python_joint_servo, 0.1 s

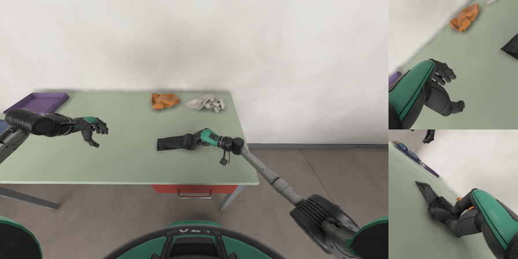R joints 23 21 -36 69 119 -38 -98, 517 -8 822, 31 59 -75, 35 66 66, 3, tips 16 36 125, 22 54 127, 6 54 128, -13 49 123, -28 49 109. L joints -14 59 16 120 51 -67 20, 428 385 969, -1 0 -100, -100 0 1, 52, tips 15 -13 124, 21 -80 125, 4 -81 125, -13 -81 121, -28 -83 110. Torso joints 334. Base. Head 0 46. Camera 99 0 1389, 67 0 -75, 0 -100 0
right.servo_j([0.399, 0.365, -0.635, 1.197, 2.072, -0.663, -1.711])
right.gripper.move(0.003)
right.move_thumb(0.016, 0.036, 0.125)
right.move_index(0.022, 0.054, 0.127)
right.move_middle(0.006, 0.054, 0.128)
right.move_ring(-0.013, 0.049, 0.123)
right.move_little(-0.028, 0.049, 0.109)
left.servo_j([-0.246, 1.035, 0.275, 2.092, 0.887, -1.167, 0.341])
left.gripper.move(0.052)
left.move_thumb(0.015, -0.013, 0.124)
left.move_index(0.021, -0.080, 0.125)
left.move_middle(0.004, -0.081, 0.125)
left.move_ring(-0.013, -0.081, 0.121)
left.move_little(-0.028, -0.083, 0.110)
torso.move(0.334)
base.move(0.000, 0.000, 0.000)
head.move(-0.001, 0.799)

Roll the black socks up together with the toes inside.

right.servo_j([0.447, 0.427, -0.740, 1.252, 2.037, -0.581, -1.589])
right.gripper.move(0.000)
right.move_thumb(0.022, 0.082, 0.098)
right.move_index(0.018, 0.025, 0.112)
right.move_middle(0.005, 0.037, 0.118)
right.move_ring(-0.013, 0.047, 0.122)
left.servo_j([-0.248, 1.034, 0.274, 2.092, 0.885, -1.166, 0.341])
left.move_thumb(0.015, -0.012, 0.124)
left.move_ring(-0.013, -0.081, 0.122)
head.move(0.000, 0.799)
